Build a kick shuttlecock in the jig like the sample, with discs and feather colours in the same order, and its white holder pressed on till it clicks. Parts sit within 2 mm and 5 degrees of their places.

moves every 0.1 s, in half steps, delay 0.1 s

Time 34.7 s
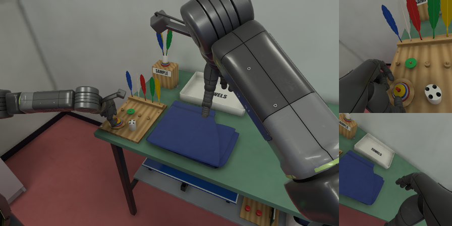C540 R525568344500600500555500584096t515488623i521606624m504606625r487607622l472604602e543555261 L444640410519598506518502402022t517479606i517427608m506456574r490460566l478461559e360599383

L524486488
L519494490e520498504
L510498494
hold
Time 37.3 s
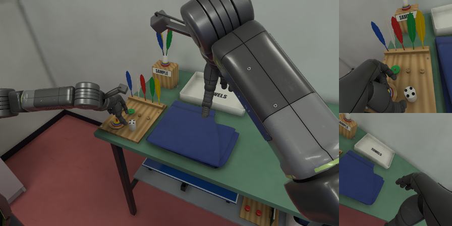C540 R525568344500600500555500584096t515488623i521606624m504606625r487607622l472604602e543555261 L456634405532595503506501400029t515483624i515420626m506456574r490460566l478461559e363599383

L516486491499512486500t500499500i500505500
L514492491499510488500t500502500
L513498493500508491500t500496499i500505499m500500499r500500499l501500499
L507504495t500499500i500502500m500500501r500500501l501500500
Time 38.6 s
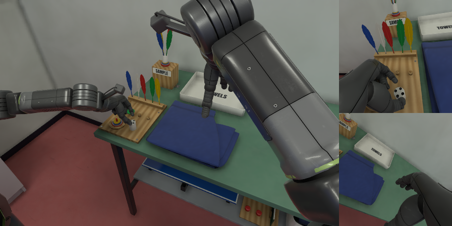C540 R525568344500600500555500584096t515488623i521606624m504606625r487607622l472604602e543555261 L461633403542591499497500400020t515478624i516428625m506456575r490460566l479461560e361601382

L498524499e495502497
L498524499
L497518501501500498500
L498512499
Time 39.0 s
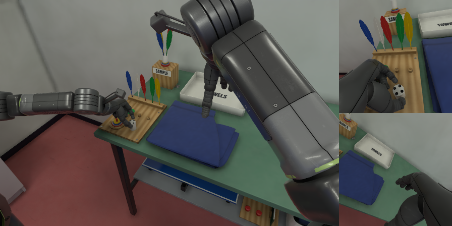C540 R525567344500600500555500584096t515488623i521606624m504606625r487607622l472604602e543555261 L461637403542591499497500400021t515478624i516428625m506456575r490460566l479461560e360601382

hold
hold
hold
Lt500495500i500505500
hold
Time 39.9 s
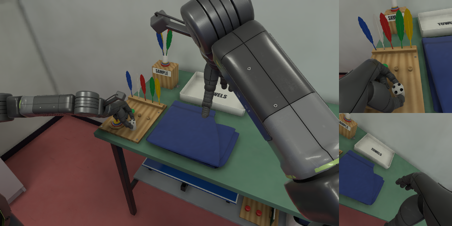C540 R525568344500600500555500584096t515488623i521606624m504606625r487607622l472604602e543555261 L461639403542591499497500400013t515473624i516433626m506456575r490460566l479461560e360602381

Lt500492498i500508498m500500498r500500498l500500499
Lt501483495i502516495m500500497r500500497l500500497
Lt502477492i503522492m500500497l501500497
Lm500500497r500500497
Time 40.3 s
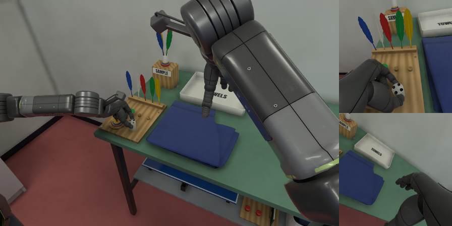C540 R525568344500600500555500584096t515488623i521606624m504606625r487607622l472604602e543555261 L461639403542591499497500400010t515471624i515435625m506456572r490460564l479461558e360602381

L498494499t502477493i504522492m500500497r500500497l501499497
L498490499t502478493m500500497
L493482501500504500500m500500497r500500497
L486474506500510500500m500500497r500500497l500500498
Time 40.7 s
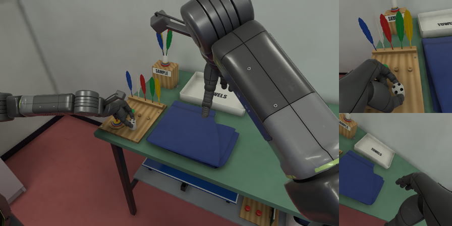C540 R525568344500600500555500584096t515488623i521606624m504606625r487607622l472604602e543555261 L461638403542591499497500400010t515471624i517435625m506456569r490460561l479460555e360602381

L474470511500520500500
L461474518500530500500m500500497r500499497l500500498
L450478521500538500500
L447480524500542500500m500500497l500499498
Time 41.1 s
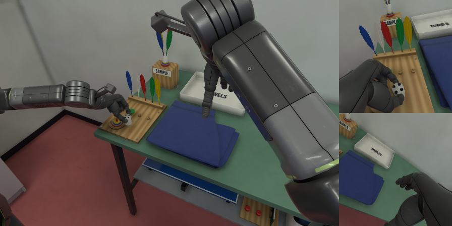C540 R525568344500600500555500584096t515488623i521606624m504606625r487607622l472604602e543555261 L455633406541591492481500402010t515471624i517435626m506456566r491459558l479460553e353597383

L450482521500540500500
L456486520498534499500t503478493m500499498r499499499
L467492515498526499500
L482498509501516498500
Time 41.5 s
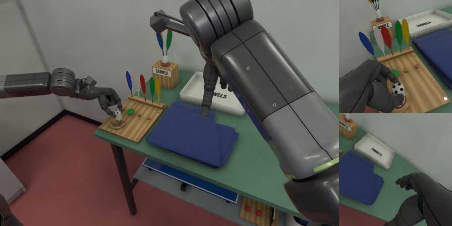C540 R525567344500600500555500584096t515488623i521606624m504606625r487607622l472604602e543555261 L445630410538591481456500410010t515470624i517435626m506456563r490459557l478459551e339587384

L492500503r500498499
hold
hold
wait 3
L501498498
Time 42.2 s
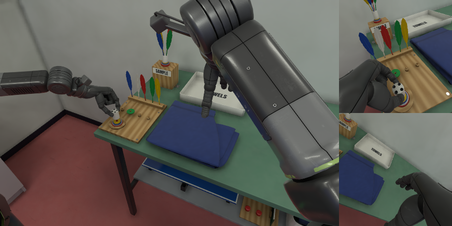C540 R525567344500600500555500584096t515488623i521606624m504606625r487607622l472604602e543555261 L444631410537591480452501412010t516470624i517435626m506455563r490457556l478459551e335585384

hold
L501498498
hold
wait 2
L498498499500504500500t505468487i504532486
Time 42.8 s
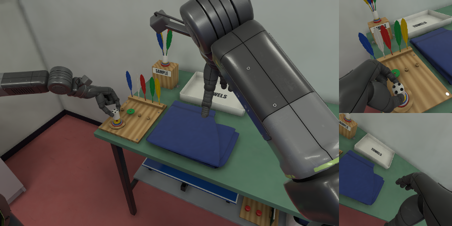C540 R525567344500600500555500584096t515488623i521606624m504606625r487607622l472604602e543555261 L444631410537591480452500412010t516470624i517435626m506455563r490457556l478459551e336585384

L498500499500506500500t506464483i505536482
L497502501500506500500t506463482i506537481
L498504499t504463482
L498504499t501463483
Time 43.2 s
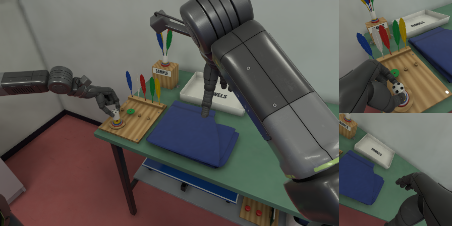C540 R525567344500600500555500584096t515488623i521606624m504606625r487607622l472604602e543555261 L444631411537591479449500414009t520470624i515436625m506455562r490457556l478459551e336585384

L499504497
L499506497e499496502
L498510499
L496514500
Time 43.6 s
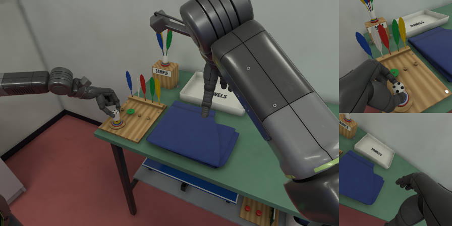C540 R525567344500600500555500584096t515488623i521606624m504606625r487607622l472604602e543555261 L444632410537590479449501414009t520470624i515436625m506455562r490457556l478459551e336585384

L496520498t499464483
L497518496
L496522495
L495522497
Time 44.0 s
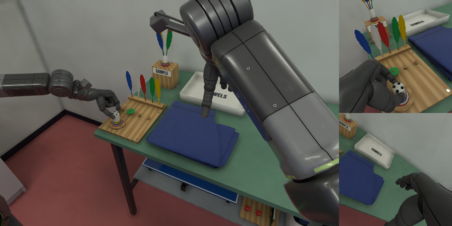C540 R525567344500600500555500584096t515488623i521606624m504606625r487607622l472604602e543555261 L444634410537590479449501414009t520469624i515436625m506455562r490457556l478459551e335585384

L495526497t498464483
L495532497
L496534495
L497518496
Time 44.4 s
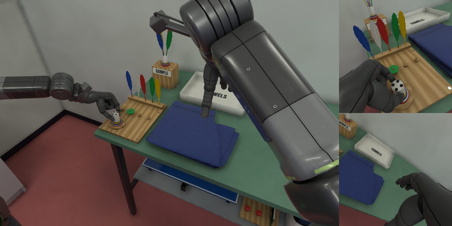C540 R525567344500600500555500584096t515488623i521606624m504606625r487607622l472604602e543555261 L444637410537590479449501414009t517469624i515435625m506455562r490457556l478459551e335586384

hold
L497508496
L499504497
hold
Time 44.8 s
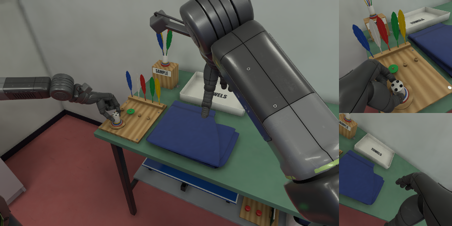C540 R525567344500600500555500584096t515488623i521606624m504606625r487607622l472604602e543555261 L443637410537590479449501414009t516469624i515435625m506455562r490457556l478459551e335587383

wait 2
L496506498
L496510498
L498510499499508502500t500464483i507538480
L498510499499514502500
L498510499499518502500
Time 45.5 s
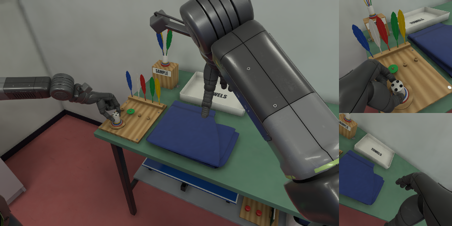C540 R525567344500600500555500584096t515488623i521606624m504606625r487607622l472604602e543555261 L443637410537590478447501415009t516469624i515435625m506455562r490457556l478459551e335586384

L498508499499520502500
L497508501499520502500
L497508501499518502500
hold
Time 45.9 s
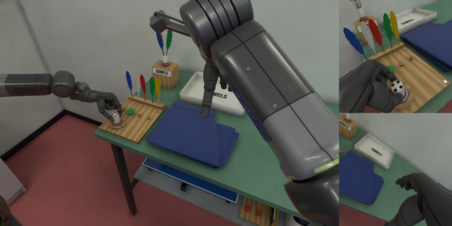C540 R525567344500600500555500584096t515488623i521606624m504606625r487607622l472604602e543555261 L444638410533590473437501423009t513469624i517435625m506455562r490457556l478459551e336584385

hold
L496508500500502500500t504465484i506538481
hold
hold
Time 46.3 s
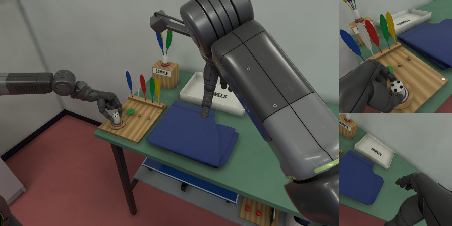C540 R525567344500600500555500584096t515488623i521606624m504606625r487607622l472604602e543555261 L444638410532590472433501426009t514469624i516435625m506455562r490457556l478459551e336583385

hold
L496504500t502481494i503521493
L496500500t501500500i501500500
Lt500501500i500499500
L496498498501500503500t500501500i500499500
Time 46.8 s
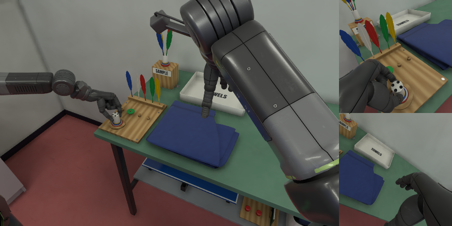C540 R525567344500600500555500584096t515488623i521606624m504606625r487607622l472604602e543555261 L444637410532590472433501426010t514470624i516435626m506455562r490457556l478459551e336583385

L499492497505500503500t500501500i500499500
L505486496509500505500t499502500i500498500
L513482489511500506500t500510500i500492500m500501504r500502504l500500502
L519484481512500507500i499492500m500501506l500501503
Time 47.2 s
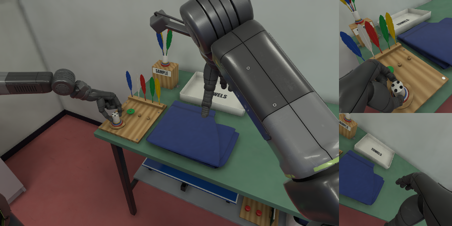C540 R525567344500600500555500584096t515488623i521606624m504606625r487607622l472604602e543555261 L444637410530592475433502426014t514472624i516432626m506455562r490457556l478459551e336583385

L517490473512500504500t501507500i499495499m500500507r500502507l500502506
L509496471t501502500i499500499m500500506r500500504
L500500475502500501500i500501500m500500506r500500504l500500503
L497502480r500500502l501500502
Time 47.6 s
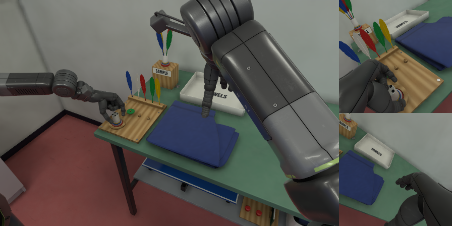C540 R525567344500600500555500584096t515488623i521606624m504606625r487607622l472604602e543555261 L447635406527594481433505426025t514481624i515425625m506456570r490459562l478461557e338585386

L498506487r500500502
L498508495r500500502e500500500
L499510497l500500501e502498501
L500508500r500501501
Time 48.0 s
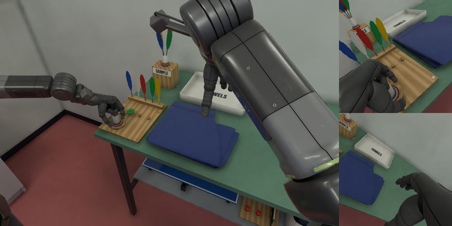C540 R525567344500600500555500584096t515488623i521606624m504606625r487607622l472604602e543555261 L446636403527594481433504426025t515481624i515426626m506456574r490459565l479461558e338585385

L500508500r500501501
L498510499
L498510499
L499512497
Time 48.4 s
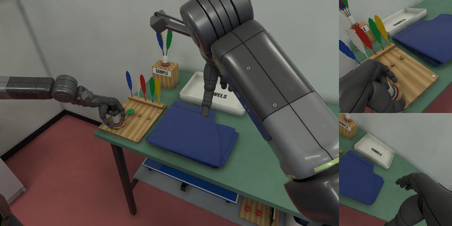C540 R525567344500600500555500584096t515488623i521606624m504606625r487607622l472604602e543555261 L446638404527594481433505426025t515481624i515426626m506456574r490460566l478461559e338586385

L497516496
L497520496
L497524496
L497528496m500500501
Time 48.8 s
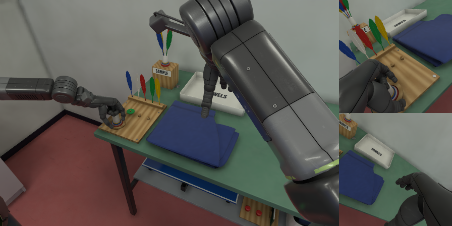C540 R524567344500600500555500584096t515488623i521606624m504606625r487607622l472604602e543555261 L447638404528595483433506426025t515481624i515426626m506456574r490460565l478461559e338586385

hold
hold
L496520495m499500502r499499502
L497512494m499500503
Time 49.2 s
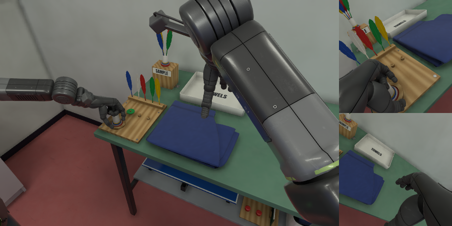C540 R524567344500600500555500584096t515488623i521606624m504606625r487607622l472604602e543555261 L447639404528595484433507426025t515481624i515426626m506457573r490460565l478461559e339586385

L496504495
L497498496r500500502
L499492497
L500488500
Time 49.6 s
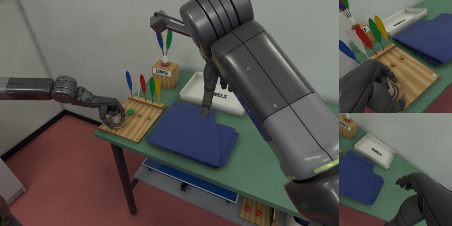C540 R525568344500600500555500584096t515488623i521606624m504606625r487607622l472604602e543555261 L446638404527595482433505426025t515481624i515426626m506457575r489460567l478461559e338586385

L502482510m501500500r500500499
L501482519t501497500i500503500m501500499
L496484525i500504499
L489490526t501491499i501510498m500500497r500500497l501500499
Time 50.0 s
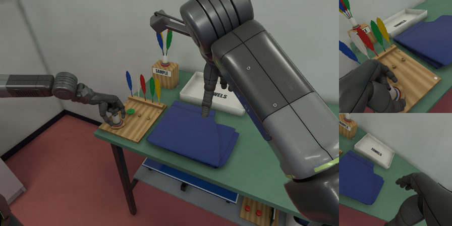C540 R525567344500600500555500584096t515488623i521606624m504606625r487607622l472604602e543555261 L447636405527594481433504426024t515481624i515426626m506457575r490460567l478461559e339585386

L486494522t500499500i500502500m500500499r500500499l501500500
L487496516t500494499i500506499m500500499r500500499l500500499
L492498507t499503501i499496501m500500501r500500501l500500501
hold
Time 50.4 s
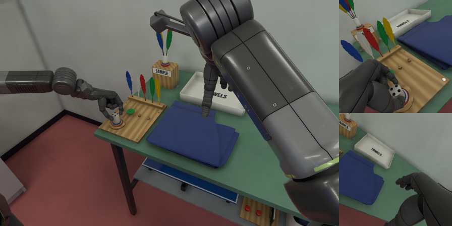C540 R525567344500600500555500584096t515488623i521606624m504606625r487607622l472604602e543555261 L445635410527594481433504426016t516476624i516432625m507457573r490460565l479461559e337583386

hold
Lt500495500i500504500
Lt500493500
L498498499i500505500
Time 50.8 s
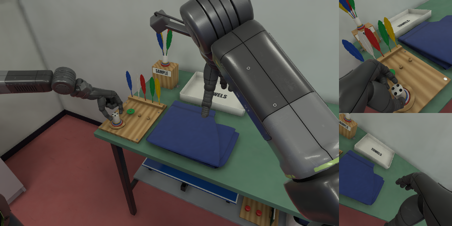C540 R525567344500600500555500584096t515488623i521606624m504606625r487607622l472604602e543555261 L444635410527594481433504426018t515477625i515430625m507457574r490460566l478461559e337583386

Lt500495500i500505500
L498498499t500497499i500503499
Lt500490497i501509497m500500498r500500498l500500499
Lt501484495i502515495m500500497r500500497l501500497
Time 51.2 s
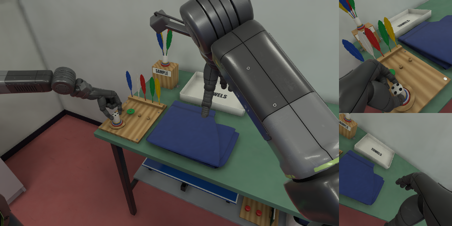C540 R525567344500600500555500584096t515488623i521606624m504606625r487607622l472604602e543555261 L444635410527594481433504426012t515472625i515434626m507457574r490460566l478461559e337583386

Lt502483494i503516495m500500497
L499500497t502483495m500500497r500500497
L499504497m500500497r500500497l501500498
Li502516495m500500497l500500498
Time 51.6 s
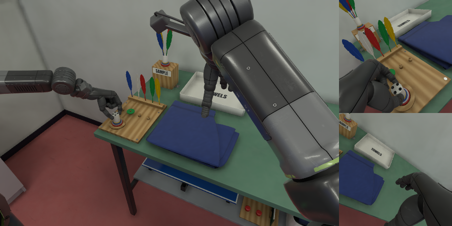C540 R525567344500600500555500584096t515488623i521606624m504606625r487607622l472604602e543555261 L444635410527594481433504426009t515470624i516435625m507457571r490460563l479461557e337583386

L498502499m500500497r500500497l500500498
Lm500500497l500500498
Lm500500497r500499497l500499498
hold
Lm500499497r500499498l500499498
L498506499
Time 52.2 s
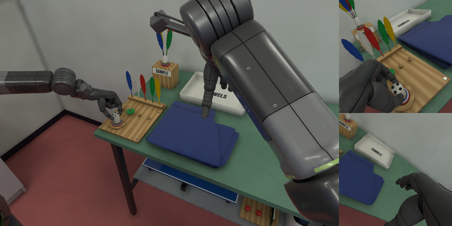C540 R525567344500600500555500584096t515488623i521606624m504606625r487607622l472604602e543555261 L444635410527594481433505426009t515470624i516435625m507457565r490459558l478459553e337583386

L498508499500498500500
L498508499500492500500m500499499r500499499l500499499
L498508499499486502500
L498508499499484502500
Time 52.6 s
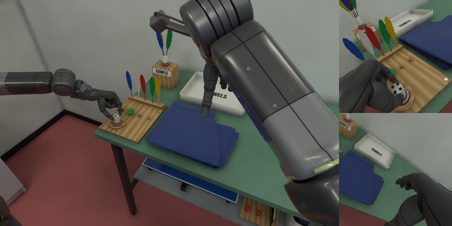C540 R525567344500600500555500584096t515488623i521606624m504606625r487607622l472604602e543555261 L444635410528594482435505424010t515470624i516435625m507455563r490459557l478459551e337583386

L498508499499484502500r500499499
hold
hold
L497508501502498501500
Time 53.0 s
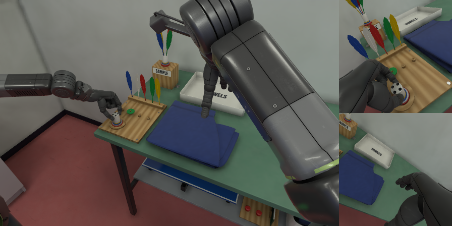C540 R525567344500600500555500584096t515488623i521606624m504606625r487607622l472604602e543555261 L444635410529594484441504419010t514470624i516435625m507455562r490458556l478458551e337585385

hold
hold
hold
L498504499t504484495r499499500
L500500500
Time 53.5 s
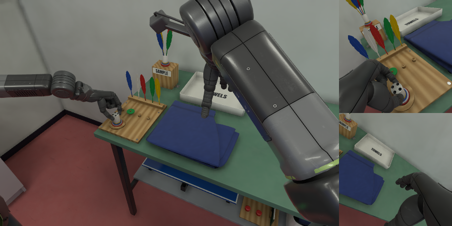C540 R525567344500600500555500584096t515488623i521606624m504606625r487607622l472604602e543555261 L444635410529594485442505419010t514470624i516435625m507455562r490458556l478458551e337585385

L500496500
L500494500
hold
hold
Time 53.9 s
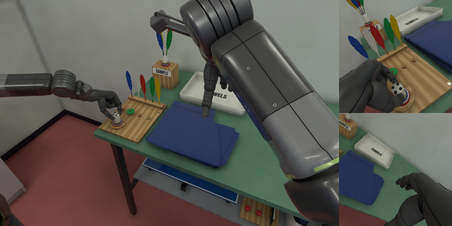C540 R525568344500600500555500584096t515488623i521606624m504606625r487607622l472604602e543555261 L444635410529595485442505419010t517470624i516435625m507455562r489457556l478458551e338585385

hold
L498496499
hold
L499496497
L499496497
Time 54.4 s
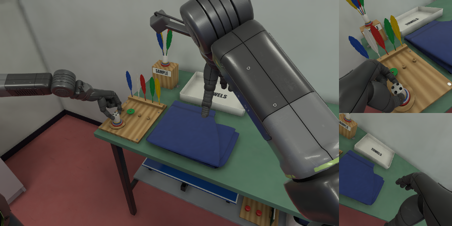C540 R525567344500600500555500584096t515488623i521606624m504606625r487607622l472604602e543555261 L444635410529595485442505419010t517470624i516435625m507455562r489457556l478458551e338585385

hold
Lt500484495
hold
L498500499
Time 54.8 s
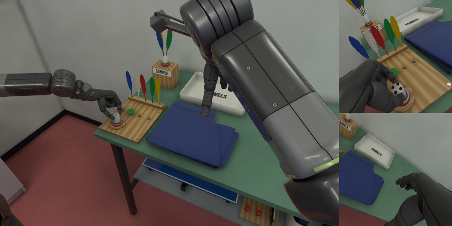C540 R525567344500600500555500584096t515488623i521606624m504606625r487607622l472604602e543555261 L444634410529595485442505419010t517470624i516435625m507455562r489457556l478458551e338585385

L498504499
L498506499t501492498i501508498
Lt501500500i500501500
L498500499t500501500i500499500
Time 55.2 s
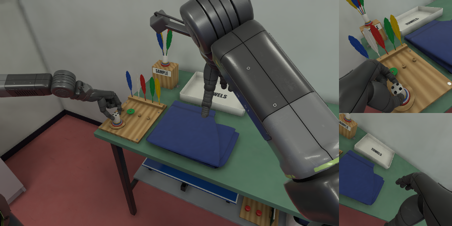C540 R525567344500600500555500584096t515488623i521606624m504606625r487607622l472604602e543555261 L444635410529595485442505419011t516471624i516435625m507455562r489457556l478458551e338585385

Lt500501500i500498500
Lt500502500i500498500
Lt500502500i500497500
Lt500504500i500497500
Lt500504500m500501503r500501502l500501502
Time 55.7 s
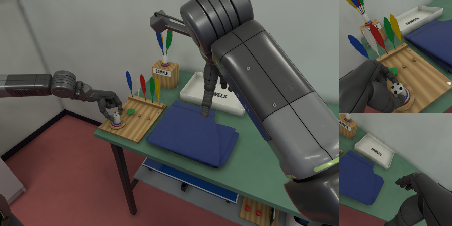C540 R525567344500600500555500584096t515488623i521606624m504606625r487607622l472604602e543555261 L444635410529595485442505419016t516474624i516431625m507455562r489457556l478458551e337585385

Lt499504500m500502507r501503504l501502503
Li499499500m500502508r501503505l501502506
Lm500501507r500501506l500500504
Lm500500505r500500504l500500502
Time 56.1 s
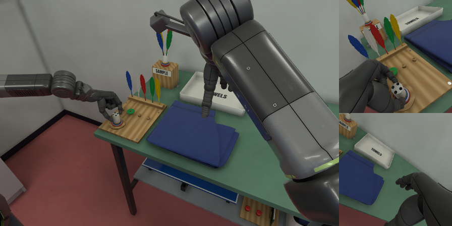C540 R525567344500600500555500584096t515488623i521606624m504606625r487607622l472604602e543555261 L444635410529595485442505419020t515478624i515429625m507457570r490460561l478460555e337585385

Li500499500m500500502r500499503l500500502
Lm499499502r500500502
L498494499r500500502
L498486499l501500501e499488506
L499470502t500495500i500505500m500500501r500500501l501501502
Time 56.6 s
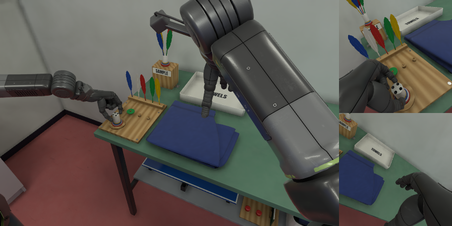C540 R525567344500600500555500584096t515488623i521606624m504606625r487607622l472604602e543555261 L444635410529595485442505419021t515478624i515428625m506457573r490460565l478460558e337585385

L501450507t500490500i500510500
L503430520498498499500t500496500i500503500l500500501
L506414535498496499500
L508404545498494499500t500497500i500503500
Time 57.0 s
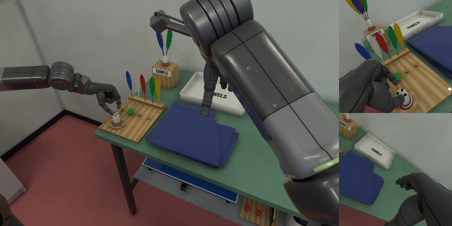C540 R525567344500600500555500584096t515488623i521606624m504606625r487607622l472604602e543555261 L444626412529594485442505418011t515471624i515434625m506457574r490460566l479461560e337581387

L510400550496494498500t500495499i500505499m500500499
L510412557496494498500t500489497i501512497m500500497r500500497l500500498
L513426570496492498500t500498500i500502500m500499500r499500500l501500500
L515452583496490498500t500499500i500501500m500500501r499500500e544478519
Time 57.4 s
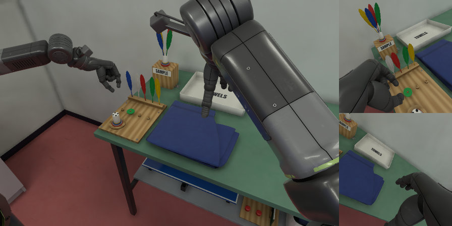C540 R525567344500600500555500584096t515488623i521606624m504606625r487607622l472604602e543555261 L447607423531594484446503416005t515467623i516438624m506457573r490460565l478461559e342574391

L519476598496488498500t501495499i501505499m500500499r500500499l500500499e552484518
L518498602496488498500t500502501i500498501m500500501r500500501l500500501
L517510597496488498500t500497499i500503499m500500499r501500500l500500499
L512512576497490496500t499505502i499496502m500500502r500500502l500500501
